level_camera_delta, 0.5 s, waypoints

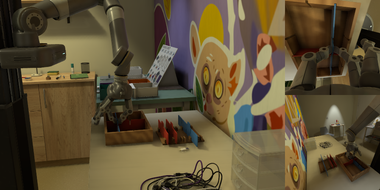R -122 410 1225, -12 99 0, -98 -11 -16, 0, tips 0 -11 175, 30 95 176, 0 10 177, -30 99 175. Camera 482, -1 24 97, 100 2 0

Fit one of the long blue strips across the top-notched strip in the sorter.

R500487500500500500508t500494500i500500500m500506500r500500500
